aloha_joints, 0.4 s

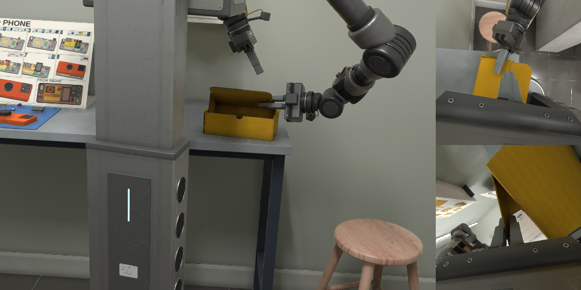R joints 15 50 -52 85 -36 45 -47, 375 -205 108, 10 99 -12, -48 -6 -88, 8. L joints 79 -9 -102 101 -52 -22 -76, 352 -186 209, 3 -50 -87, -100 -6 0, 0. Torso joints 885. Base. Camera -1236 -452 495, 92 22 -31, 25 -97 5
[1.380, -0.152, -1.780, 1.766, -0.913, -0.390, -1.320, 0.00, 0.257, 0.869, -0.903, 1.490, -0.626, 0.787, -0.818, 0.07, 0.885, 0.000, 0.000, 0.000]

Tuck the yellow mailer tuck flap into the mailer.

[1.380, -0.151, -1.779, 1.771, -0.912, -0.394, -1.319, 0.00, 0.301, 0.875, -0.853, 1.526, -0.736, 0.737, -0.530, 0.00, 0.885, 0.000, 0.000, 0.000]
